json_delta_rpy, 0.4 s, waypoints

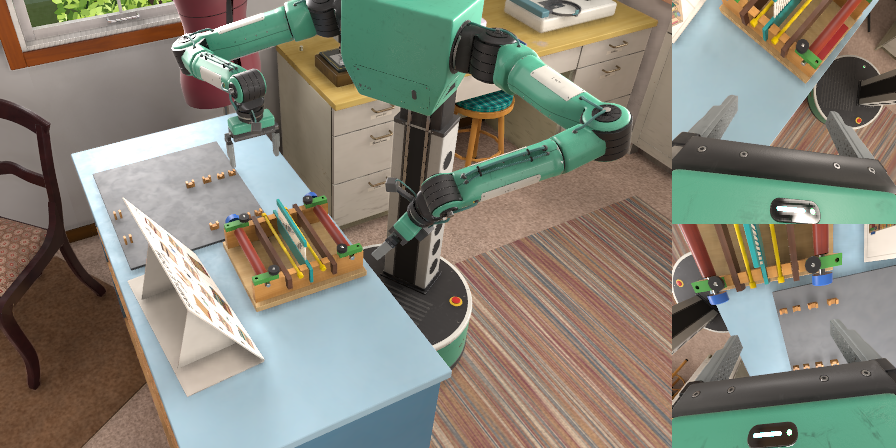R 484 -213 248, -1 0 -100, 85 -53 -1, 110. L 561 245 235, -2 -52 -85, -100 3 0, 110. Base. Camera 1602 760 1267, -64 -41 -65, -54 84 0

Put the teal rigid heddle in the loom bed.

{"done": true}
